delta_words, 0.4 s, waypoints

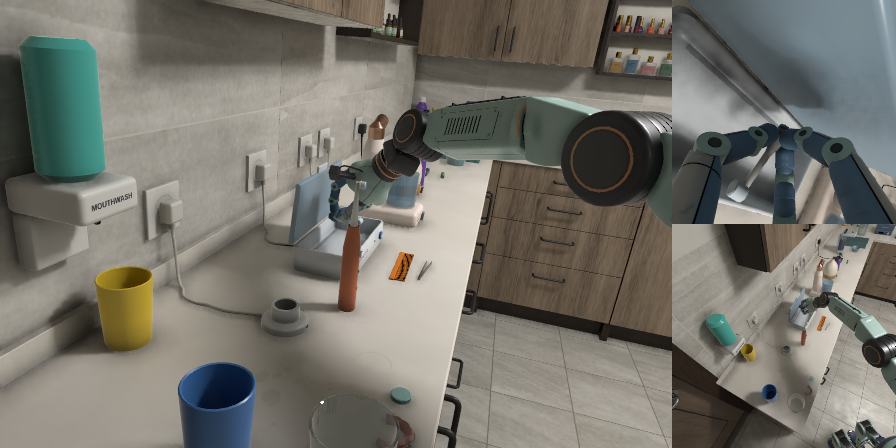R 26 307 950, -51 72 47, 16 -46 88, 6, tips 0 -14 146, 3 2 145, -12 8 146. Camera 1240, 2 33 94, 100 -7 0

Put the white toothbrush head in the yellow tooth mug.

R left 30 up 93 near 69 tipnear 19 cw 14 tipleft 11 close 3t500503499i500500500m501497499
